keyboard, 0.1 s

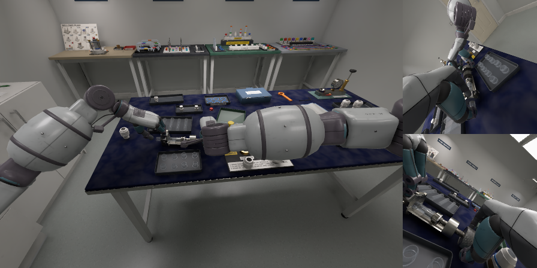R 21 468 529, 0 93 37, -1 -37 93, 38, tips 22 12 153, 23 85 155, 9 54 93. L -196 446 514, 11 95 28, -99 13 -3, 18, tips 21 -32 153, 22 -85 155, 9 -55 93. Base. Head -1 40. Camera 506, 0 64 77, 100 0 0

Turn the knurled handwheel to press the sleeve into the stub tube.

R> x3 index -1 -1 0 L> x3
